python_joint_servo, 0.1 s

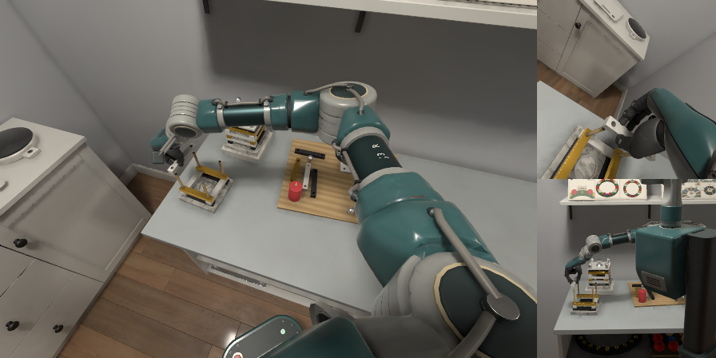R joints 80 29 -92 88 62 -48 23, 626 20 170, 8 -5 -100, 73 68 3, 13, tips 14 32 125, 21 61 126, 3 60 127, -10 40 66, -21 39 60. Torso joints 758. Base. Head -26 54. Camera 120 -35 670, 53 -26 -81, -44 -90 0
arm.servo_j([1.401, 0.510, -1.603, 1.535, 1.087, -0.842, 0.404])
arm.gripper.move(0.013)
arm.move_thumb(0.014, 0.032, 0.125)
arm.move_index(0.021, 0.061, 0.126)
arm.move_middle(0.003, 0.060, 0.127)
arm.move_ring(-0.010, 0.040, 0.066)
arm.move_little(-0.021, 0.039, 0.060)
torso.move(0.758)
base.move(0.000, 0.000, 0.000)
head.move(-0.459, 0.936)

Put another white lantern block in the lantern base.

arm.servo_j([1.376, 0.511, -1.610, 1.543, 1.029, -0.822, 0.435])
arm.gripper.move(0.000)
arm.move_thumb(0.015, 0.048, 0.120)
arm.move_index(0.020, 0.051, 0.123)
arm.move_middle(0.004, 0.052, 0.124)
